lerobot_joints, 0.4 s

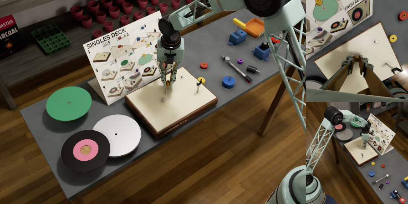R joints -9 37 98 0 45 47, 810 122 114, 0 0 -100, -61 -79 0, 18. Torso joints 159. Camera 0 806 1207, 52 -38 -76, -58 -81 1
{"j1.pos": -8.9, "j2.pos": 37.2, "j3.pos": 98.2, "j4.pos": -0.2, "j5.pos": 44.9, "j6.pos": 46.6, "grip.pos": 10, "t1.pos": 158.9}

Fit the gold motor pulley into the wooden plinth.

{"j1.pos": -8.9, "j2.pos": 38.3, "j3.pos": 98.8, "j4.pos": -0.2, "j5.pos": 43.2, "j6.pos": 46.6, "grip.pos": 7, "t1.pos": 158.8}
